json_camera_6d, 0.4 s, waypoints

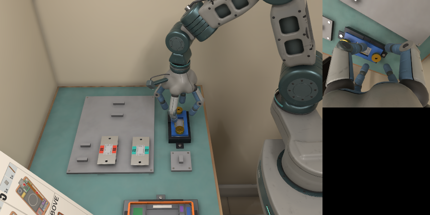R 56 2 1042, 1 74 68, 31 -65 70, 71, tips 0 -46 158, 44 0 157, 0 44 157, -44 0 158. Base. Camera 761, -1 -74 -68
{"arm": {"position": [0.056, 0.002, 1.042], "rotation": [-0.951, -0.200, 0.235, 0.308, -0.647, 0.698], "gripper": 0.071, "thumb": [0.000, -0.046, 0.158], "index": [0.044, 0.000, 0.157], "middle": [0.000, 0.044, 0.157], "ring": [-0.044, 0.000, 0.158]}, "base": [0.000, 0.000, 0.000]}

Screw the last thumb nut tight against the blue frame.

{"arm": {"position": [0.056, -0.004, 1.037], "rotation": [-0.951, -0.200, 0.234, 0.308, -0.647, 0.698], "gripper": 0.075, "thumb": [0.000, -0.048, 0.158], "index": [0.047, 0.000, 0.157], "middle": [0.000, 0.047, 0.157], "ring": [-0.047, 0.000, 0.157]}, "base": [0.000, 0.000, 0.000]}
